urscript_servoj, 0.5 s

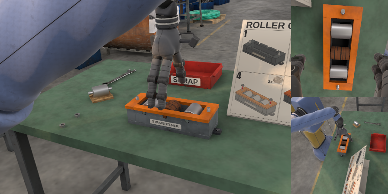R joints 132 40 -119 120 -74 26 -29, 652 -206 967, 0 0 -100, -97 -26 0, 152, tips 0 -91 177, 15 90 178, -15 90 179. Torso joints 515. Base. Camera 63 -713 1306, 63 65 -42, 69 -72 -8
servoj([2.2966, 0.6905, -2.0794, 2.0888, -1.2887, 0.4587, -0.5131])
rq_move(0)
set_thumb([0.000, -0.091, 0.177])
set_index([0.015, 0.090, 0.178])
set_middle([-0.015, 0.090, 0.179])
set_torso([0.515])
set_base([0.000, 0.000, 0.0000])

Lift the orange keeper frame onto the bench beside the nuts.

servoj([2.2734, 0.6930, -2.0828, 2.0964, -1.2779, 0.4321, -0.5054])
rq_move(33)
set_thumb([0.000, -0.078, 0.177])
set_index([0.015, 0.075, 0.178])
set_middle([-0.015, 0.076, 0.178])
set_base([0.000, 0.000, 0.0003])
